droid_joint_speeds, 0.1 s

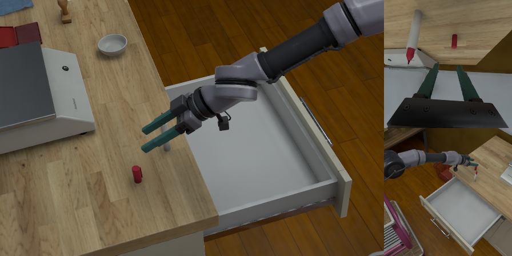R joints -91 67 -3 52 -31 8 33, 250 878 1031, 9 82 -57, -99 12 0, 46. Camera -764 856 2034, 71 -6 -70, -15 -99 -7

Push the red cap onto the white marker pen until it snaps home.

[-0.35, 0.39, -0.78, -0.18, 0.46, -0.50, 0.55, 0.43]
